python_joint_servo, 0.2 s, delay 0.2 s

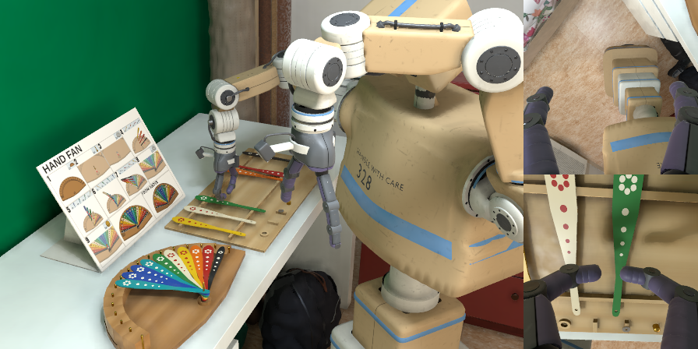R joints 102 102 -114 101 -76 -5 -132, 190 -593 774, 0 0 -100, -76 -65 0, 18, tips 0 -18 130, 0 17 130. L joints 164 0 -144 83 -53 77 -107, 373 167 1168, 0 0 -100, 0 -100 0, 126, tips 0 75 146, 0 -74 147. Torso joints 437. Base. Camera 815 899 1678, -39 -80 -46, -90 44 0
right.servo_j([1.778, 1.777, -1.994, 1.766, -1.320, -0.082, -2.296])
right.gripper.move(0.018)
right.move_thumb(0.000, -0.018, 0.130)
right.move_index(0.000, 0.017, 0.130)
left.servo_j([2.865, 0.002, -2.509, 1.455, -0.924, 1.339, -1.875])
left.gripper.move(0.126)
left.move_thumb(0.000, 0.075, 0.146)
left.move_index(0.000, -0.074, 0.147)
torso.move(0.437)
base.move(0.000, 0.000, 0.000)

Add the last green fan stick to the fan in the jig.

right.servo_j([1.665, 1.793, -1.914, 1.746, -1.287, -0.069, -2.326])
left.servo_j([2.868, -0.002, -2.514, 1.450, -0.924, 1.345, -1.878])
torso.move(0.436)
